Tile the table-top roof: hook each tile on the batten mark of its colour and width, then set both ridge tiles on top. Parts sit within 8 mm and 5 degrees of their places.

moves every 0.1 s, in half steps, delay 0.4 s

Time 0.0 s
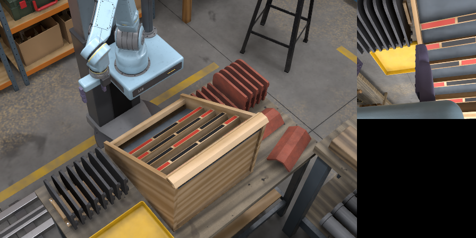C554 R438830517500600500577500564072e450759595

hold
R496506493496500501500
R486514484491502505500
R473530469485504511500
R459544453476504516500
R451550442470506518500
R449552441469506521500
R448552439467506522500
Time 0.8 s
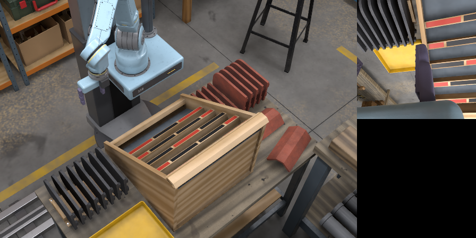C554 R435833513496600494577507563072e450760594

R448552439467506522500
R446552440467506522500
R448552439467506522500
R454548446470506518500
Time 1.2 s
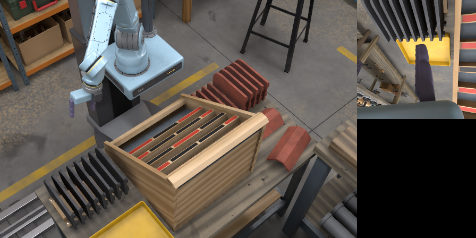C554 R424844500482594472577531555072e449762587

R461542454473504515500
R466536461475502513500
R472536473475500508500
R481534487473494503497
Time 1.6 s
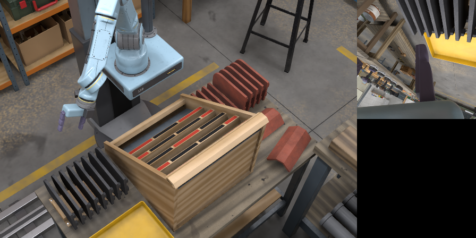C554 R414854489468583455574552544072e449765578

R496528512477488493500e518514479
R514522535485482482490e473490515
R523526543495480472500
R524534534501482470490
